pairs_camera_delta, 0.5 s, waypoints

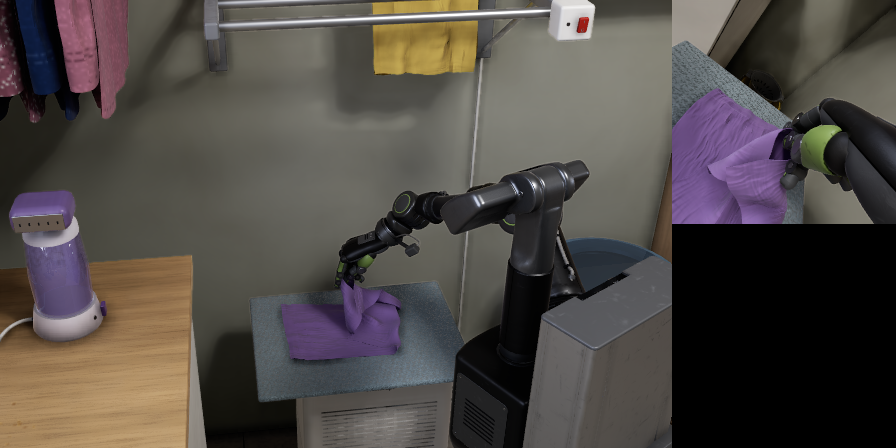R 38 128 1814, -8 86 50, -100 -9 -1, 0, tips 20 70 101, 24 84 113, 3 34 105, -12 48 55, -26 46 51. Camera 1149, -1 -87 -50

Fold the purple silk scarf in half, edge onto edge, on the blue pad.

position x=-61 y=+47 z=+26 rotation rx=+0.2 ry=-2.2 rz=+1.2 thumb thumb_x=+3 thumb_y=+12 thumb_z=-11 index index_x=+0 index_y=-10 index_z=+0 middle middle_x=+0 middle_y=+0 middle_z=+0 ring ring_x=+0 ring_y=+0 ring_z=+0 little little_x=+0 little_y=+0 little_z=+0
